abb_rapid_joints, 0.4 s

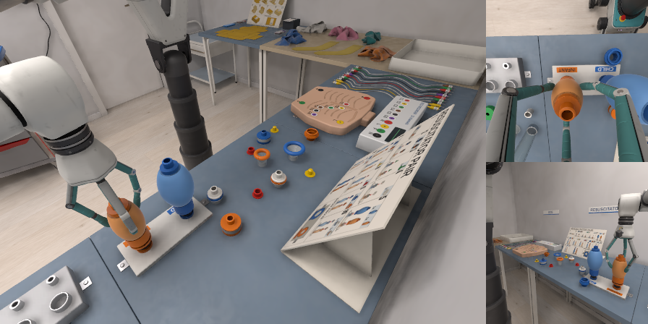R joints 36 77 -46 94 -102 82 135, 440 -465 130, 0 0 -100, 52 85 0, 60, tips 0 -35 199, 31 19 199, -33 18 199. Torso joints 470. Base. Camera 844 -484 540, -54 52 -67, 73 68 -6
MoveAbsJ [36.4,76.6,-46.1,93.5,-102.0,81.7,134.9], vmax, fine, tool0;
g_MoveTo 59.8;
Set_thumb [0.0,-35.2,199.2];
Set_index [30.7,18.8,198.9];
Set_middle [-33.5,17.6,199.3];
Set_torso [469.9];
Set_base [0.0,0.0,0.0];

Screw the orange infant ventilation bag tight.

MoveAbsJ [35.5,76.3,-45.0,93.4,-102.2,82.0,159.3], vmax, fine, tool0;
g_MoveTo 60.7;
Set_thumb [0.0,-36.0,199.2];
Set_index [32.0,18.8,199.0];
Set_middle [-34.4,17.9,199.4];
Set_base [-0.1,0.1,0.0];
